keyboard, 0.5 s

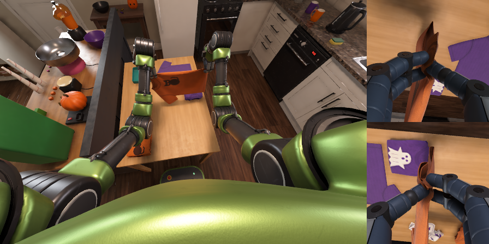R 146 555 642, -1 100 4, 32 5 -95, 0, tips 0 -6 142, 12 6 144, -12 7 144. L -185 555 593, -1 100 4, -28 -4 96, 0, tips 0 6 142, 12 -7 144, -12 -8 145. Base. Camera 892, 0 90 44, 100 0 0

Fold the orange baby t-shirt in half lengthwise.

R> r8 w5 i1 L> a1 r8 w5 i1
